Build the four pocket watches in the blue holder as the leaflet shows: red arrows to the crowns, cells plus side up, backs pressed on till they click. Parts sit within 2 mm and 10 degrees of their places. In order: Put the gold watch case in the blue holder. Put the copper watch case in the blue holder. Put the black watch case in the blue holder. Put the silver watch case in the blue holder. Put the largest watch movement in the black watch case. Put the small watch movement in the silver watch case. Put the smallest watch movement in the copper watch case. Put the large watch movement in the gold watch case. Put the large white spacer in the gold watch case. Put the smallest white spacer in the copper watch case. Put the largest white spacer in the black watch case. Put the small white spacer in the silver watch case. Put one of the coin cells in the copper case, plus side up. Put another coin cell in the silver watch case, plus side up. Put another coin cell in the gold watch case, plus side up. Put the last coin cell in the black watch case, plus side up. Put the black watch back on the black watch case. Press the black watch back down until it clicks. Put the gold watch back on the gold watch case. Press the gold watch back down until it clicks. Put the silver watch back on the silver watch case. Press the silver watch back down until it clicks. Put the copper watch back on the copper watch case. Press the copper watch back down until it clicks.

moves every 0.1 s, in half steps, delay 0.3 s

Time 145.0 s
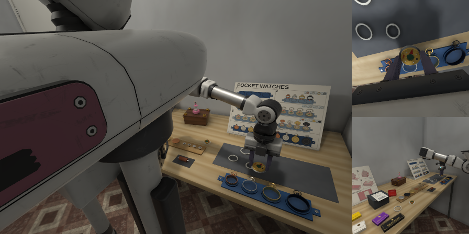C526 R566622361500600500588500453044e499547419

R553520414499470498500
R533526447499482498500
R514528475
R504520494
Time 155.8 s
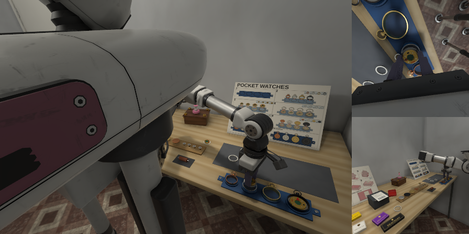C526 R550628357500600500426500432034e492555424

R499512498
R499514498
R499514498
R500514500
R500512500
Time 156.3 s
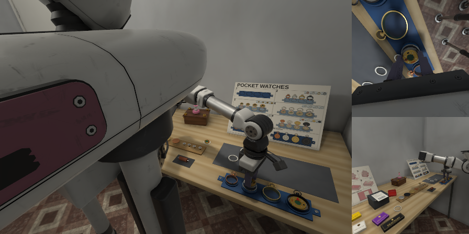C526 R550630356500600500426500432034e493556424

R500508500
R500506500500500500510
R500504500500500500504
hold
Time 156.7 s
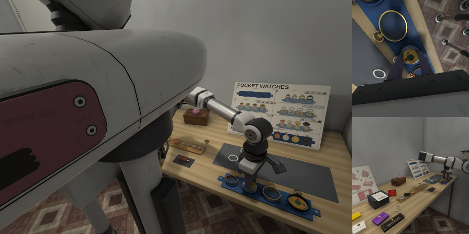C526 R550633356500600500426500432034e493557424

hold
hold
hold
hold
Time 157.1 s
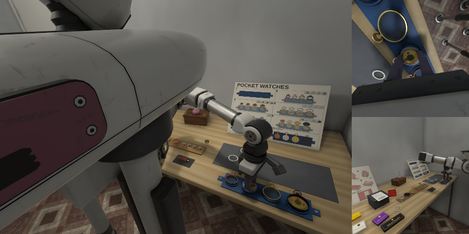C526 R550633356500600500426500432036e493558424

hold
R500486500
R498472505
R492464524
R484464549
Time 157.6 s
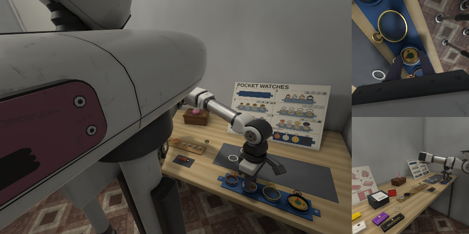C526 R550632356500600500426500432038e493557424

R476474578
R469488604
R464496619
R461500624e382518510
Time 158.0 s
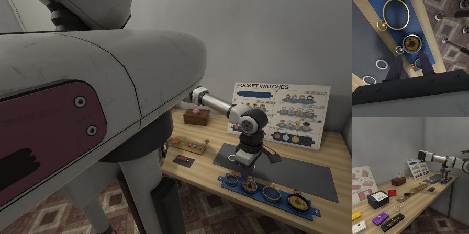C526 R547625366500600500426500432038e482554426

R459500624e391516500
R460500626
R460500626
R461500624
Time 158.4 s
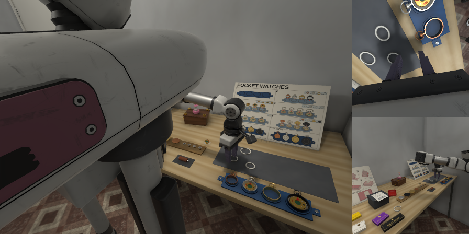C526 R539625391500600500426500432038e457557428

R461502624
R462506621
R466518607
R473530587
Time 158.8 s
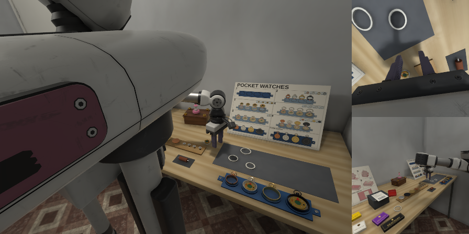C526 R530625417500600499426500432038e441558426

R484536553
R495532521
R500520504
hold
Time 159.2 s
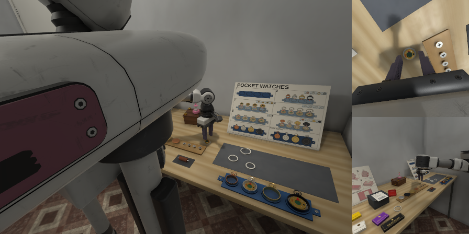C526 R524630435500600499426499432038e436562425

hold
hold
hold
R499506498
R499514498
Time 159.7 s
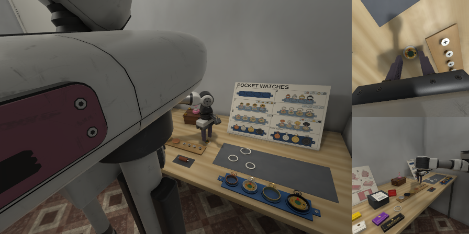C526 R524633436500600500426500432038e436563425

R499518498
R502518499
R502514499
R500510500500500500487
hold
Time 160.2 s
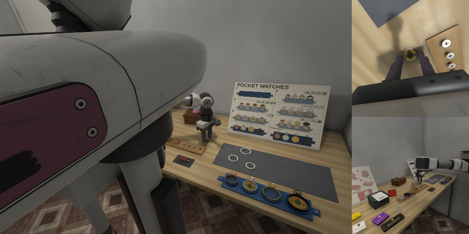C526 R524636436500600500427500432038e436565425

hold
hold
hold
hold
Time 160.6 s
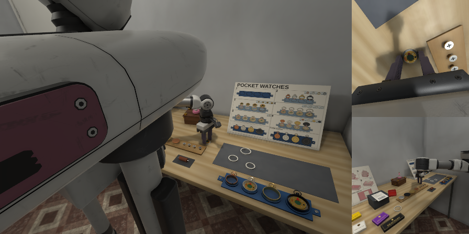C526 R524637436500600500426500432037e436565425

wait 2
R500486500
R501468497500498500500
R503446486500488500500
R504436466500474500500
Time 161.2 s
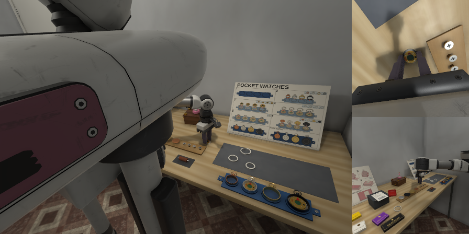C526 R524636436500600500426500432029e436565425

R512446429500448500500
R518466395500422500500
R521486374500408500500
R521496370498404501500
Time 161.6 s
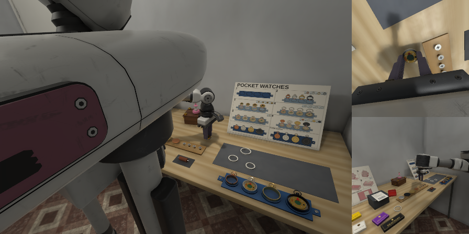C526 R526625428500600500441500419029e436558424

R521500370497404499500e554476507
R521500370497402499500
R520500371500404500500
R519500375498406501500
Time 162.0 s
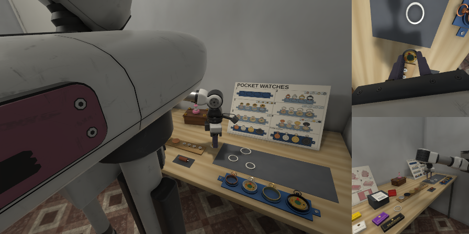C526 R530623402500600500504500400029e445551425

R518506382498412501500e592486501
R516512396498420501500e594516505
R511522427500446500500e572522505
R507526461500472500500
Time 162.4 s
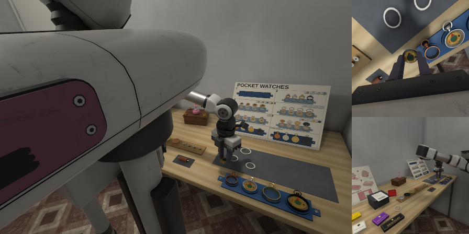C526 R534624376500600500565500424029e462545426

R503520486500488500500
hold
hold
hold
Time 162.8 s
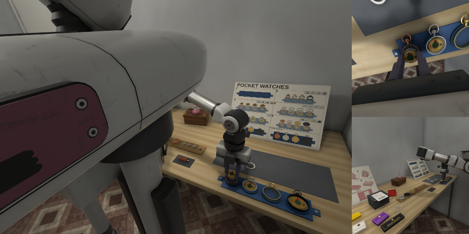C526 R536628365500600500583501444029e474548426

hold
R499506503500502500500
R499512503
R499516503
R501516502
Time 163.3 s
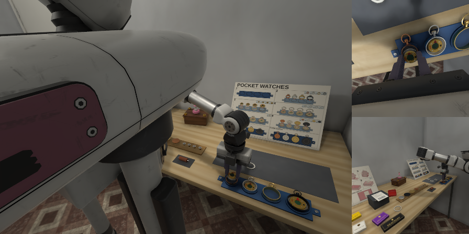C526 R536629366500600500583500444029e474548426

R500514500
R500512500
R500510500
R500506500499500498510
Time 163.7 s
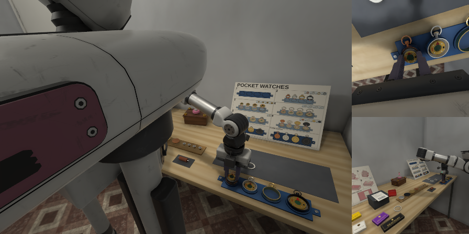C526 R536632366500600500582500443029e474550426

R500502500499500498504
R500500500500500500500
hold
hold
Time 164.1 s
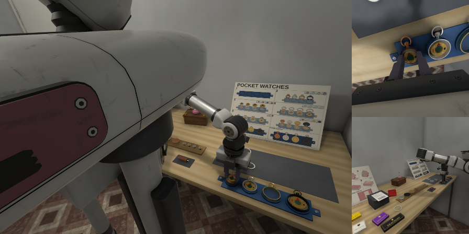C526 R536633366501600500582500443036e474551427

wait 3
R500490500
R500480500
R500464500
R500456500
